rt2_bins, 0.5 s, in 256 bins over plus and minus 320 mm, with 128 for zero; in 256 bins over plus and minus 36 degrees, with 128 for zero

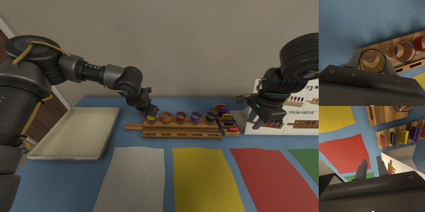R 416 -401 983, 0 -18 -98, 100 -1 0, 28. L 541 44 897, 37 -20 -91, -48 -88 0, 55. Base. Head 0 43. Camera 133 0 1346, 73 0 -68, 0 -100 0

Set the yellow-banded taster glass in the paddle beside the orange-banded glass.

0 128 128 128 128 128 128 190 128 128 123 128 128 128 143 128 128 128 128 128
